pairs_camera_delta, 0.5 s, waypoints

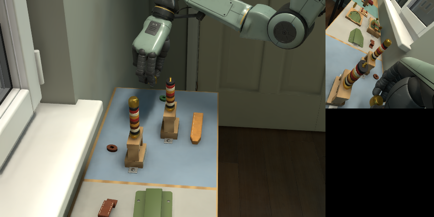R -29 -91 1369, -7 81 58, -50 47 -73, 17, tips 20 37 148, 31 74 150, 8 73 150, -13 49 70. Camera 813, 0 -84 -54

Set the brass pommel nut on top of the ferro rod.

position x=+28 y=-28 z=-68 rotation rx=-2.3 ry=+3.3 rz=-2.6 grip=-15 thumb thumb_x=+0 thumb_y=+15 thumb_z=-4 index index_x=-1 index_y=-7 index_z=-2 middle middle_x=+0 middle_y=-9 middle_z=-3 ring ring_x=+0 ring_y=+3 ring_z=-3
